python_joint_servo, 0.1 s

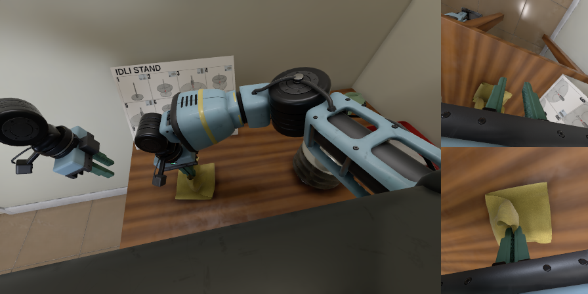R joints 105 -4 -107 78 89 -89 91, 433 28 67, -3 -28 -96, 13 95 -28, 3. L joints 128 56 -122 114 100 -57 -30, 450 247 144, 5 -25 -97, 99 16 1, 29. Torso joints 459. Base. Camera 153 -14 567, 58 -12 -80, -20 -98 0
right.servo_j([1.835, -0.067, -1.871, 1.361, 1.545, -1.549, 1.584])
right.gripper.move(0.003)
left.servo_j([2.240, 0.986, -2.136, 1.983, 1.747, -1.002, -0.525])
left.gripper.move(0.029)
torso.move(0.459)
base.move(0.000, 0.000, 0.000)

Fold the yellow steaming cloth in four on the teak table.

right.servo_j([1.794, -0.140, -1.893, 1.254, 1.524, -1.550, 1.561])
right.gripper.move(0.000)
